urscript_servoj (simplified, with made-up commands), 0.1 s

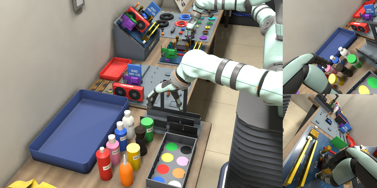R joints 52 88 -42 73 153 -85 -50, 523 -461 65, 1 0 -100, 41 91 0, 10, tips 13 26 104, 20 47 105, 5 50 105. L joints 69 128 -46 123 -90 66 -173, 424 407 234, -6 0 -100, -100 -1 6, 81, tips 13 10 103, 18 -89 104, 3 -90 105. Torso joints 159. Base. Camera 216 1151 841, 30 -76 -58, -94 -34 -4
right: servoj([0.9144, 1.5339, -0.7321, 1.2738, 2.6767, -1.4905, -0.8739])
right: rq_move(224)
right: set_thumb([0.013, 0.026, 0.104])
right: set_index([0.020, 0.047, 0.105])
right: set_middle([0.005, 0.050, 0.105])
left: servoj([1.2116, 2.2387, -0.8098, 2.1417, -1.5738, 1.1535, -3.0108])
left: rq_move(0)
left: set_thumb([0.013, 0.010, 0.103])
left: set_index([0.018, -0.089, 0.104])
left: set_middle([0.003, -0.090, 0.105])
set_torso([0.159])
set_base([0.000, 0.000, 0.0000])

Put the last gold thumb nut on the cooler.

right: servoj([0.9166, 1.5303, -0.7331, 1.2690, 2.6757, -1.4924, -0.8740])
right: rq_move(255)
right: set_thumb([0.013, 0.042, 0.099])
right: set_index([0.019, 0.043, 0.104])
right: set_middle([0.004, 0.039, 0.099])
left: servoj([1.2105, 2.2366, -0.8077, 2.1407, -1.5756, 1.1554, -3.0101])
set_base([0.000, 0.000, 0.0003])
